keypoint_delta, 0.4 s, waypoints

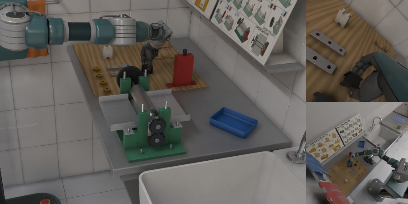R 21 841 1737, -1 100 -1, -31 0 95, 36, tips 15 21 125, 24 72 126, 6 72 126, -9 39 64, -21 39 58. Base. Camera 1739, 3 51 86, 100 -6 0

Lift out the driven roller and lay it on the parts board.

R499462500499500504502500495t500500500i500500500m500499500r500501501l500500501 B500500500
